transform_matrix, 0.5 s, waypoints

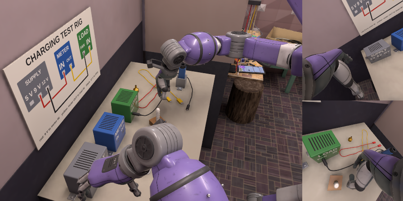R 572 -188 91, -11 35 -93, 43 -83 -37, 11, tips 18 28 107, 18 66 108, 6 43 74, -10 40 66. L 571 291 192, 1 -1 -100, -99 -17 0, 96, tips 15 12 123, 21 -106 124, 4 -106 125, -13 -107 122. Base. Camera 392 581 732, 22 -74 -64, -96 -28 0
right matrix: 0.898 0.427 -0.108 0.572 0.436 -0.827 0.355 -0.188 0.062 -0.366 -0.929 0.091; gripper: 0.011; thumb: 0.018 0.028 0.107; index: 0.018 0.066 0.108; middle: 0.006 0.043 0.074; ring: -0.010 0.040 0.066
left matrix: 0.168 -0.986 0.005 0.571 -0.986 -0.168 -0.007 0.291 0.008 -0.004 -1.000 0.192; gripper: 0.096; thumb: 0.015 0.012 0.123; index: 0.021 -0.106 0.124; middle: 0.004 -0.106 0.125; ring: -0.013 -0.107 0.122
base: 0.000 0.000 0.000

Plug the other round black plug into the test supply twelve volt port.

right matrix: 0.524 0.841 -0.135 0.520 0.851 -0.510 0.126 -0.239 0.037 -0.181 -0.983 0.090; gripper: 0.012; middle: 0.006 0.043 0.075
left matrix: 0.168 -0.986 0.006 0.571 -0.986 -0.168 -0.007 0.291 0.007 -0.004 -1.000 0.192
